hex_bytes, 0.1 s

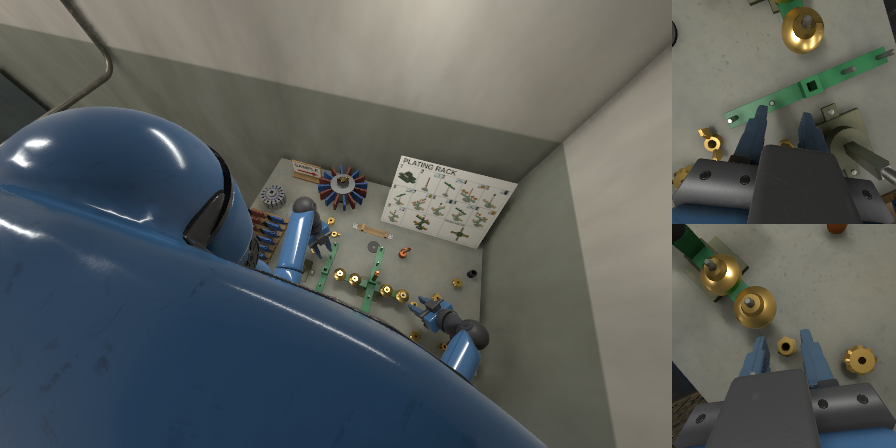R 290 854 137, -32 82 48, 83 0 56, 39. L -48 837 332, 25 91 -33, -79 0 -62, 39. Base. Camera 1752, 0 88 48, 100 0 0

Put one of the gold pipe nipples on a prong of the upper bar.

7C08028657F080081796E800800800800800800962800800800
